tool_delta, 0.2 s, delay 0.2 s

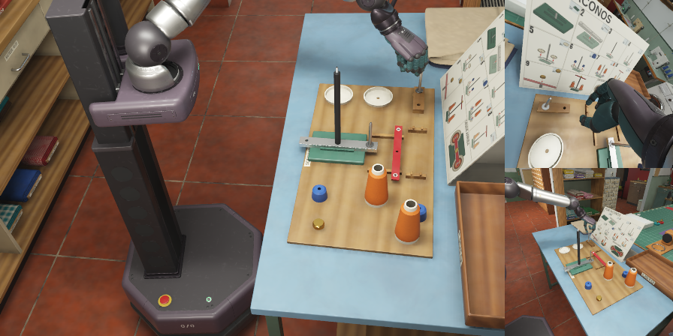R 310 1029 1282, 2 100 3, 80 0 -59, 13, tips 15 27 125, 16 67 125, 7 43 74, -10 40 66, -21 39 59. Base. Camera 1186, -8 73 68, 99 11 0

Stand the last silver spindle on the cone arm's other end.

R576499526502503471501t500500500i500500500m500500500r500500500l500500500
